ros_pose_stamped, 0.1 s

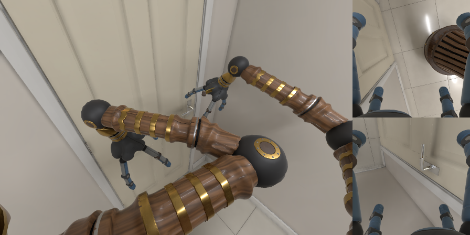R 825 -75 1198, 36 37 -86, 93 -7 37, 195, tips 0 -110 179, 110 0 179, 0 109 179, -109 0 179. L 454 182 1127, 18 -28 -94, -25 -94 24, 195, tips 0 110 179, 110 0 179, 0 -110 179, -110 0 179. Camera 123 8 1620, 78 9 -61, 12 -99 0
right_pose: {position: {x: 0.8255, y: -0.0752, z: 1.1980}, orientation: {x: -0.680, y: -0.682, z: -0.268, w: 0.000}}
right_gripper: {position: 0.1954}
right_thumb: {thumb_x: 0.0000, thumb_y: -0.1097, thumb_z: 0.1789}
right_index: {index_x: 0.1103, index_y: 0.0000, index_z: 0.1787}
right_middle: {middle_x: 0.0003, middle_y: 0.1095, middle_z: 0.1785}
right_ring: {ring_x: -0.1094, ring_y: 0.0000, ring_z: 0.1790}
left_pose: {position: {x: 0.4542, y: 0.1822, z: 1.1266}, orientation: {x: 0.979, y: -0.115, z: 0.105, w: 0.133}}
left_gripper: {position: 0.1954}
left_thumb: {thumb_x: 0.0000, thumb_y: 0.1098, thumb_z: 0.1788}
left_index: {index_x: 0.1099, index_y: 0.0000, index_z: 0.1788}
left_middle: {middle_x: 0.0000, middle_y: -0.1099, middle_z: 0.1788}
left_ring: {ring_x: -0.1099, ring_y: 0.0000, ring_z: 0.1788}

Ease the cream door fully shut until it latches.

finished: true
